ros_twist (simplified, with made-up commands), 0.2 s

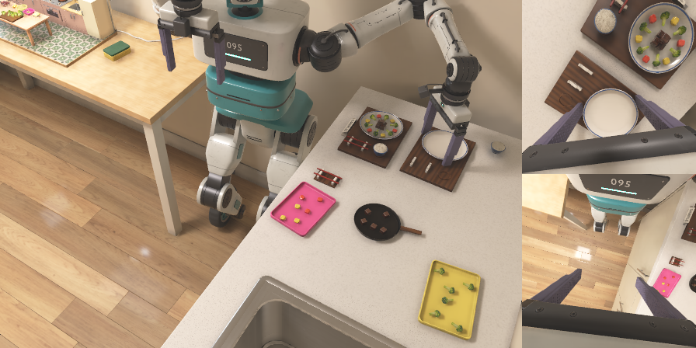R 373 4 278, 0 0 -100, 0 100 0, 128. L 111 611 26, 0 0 -100, -81 -58 0, 123. Base. Camera 1239 559 991, -63 -27 -73, -40 92 0

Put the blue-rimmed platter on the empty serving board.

right_twist: {linear: {x: 0.000, y: 0.000, z: 0.000}, angular: {x: 0.00, y: 0.00, z: 0.00}}
right_gripper: {position: 0.128}
left_twist: {linear: {x: 0.000, y: 0.000, z: 0.000}, angular: {x: 0.00, y: 0.00, z: 0.00}}
left_gripper: {position: 0.128}
cmd_vel: {linear: {x: 0.000, y: 0.000}, angular: {z: 0.00}}
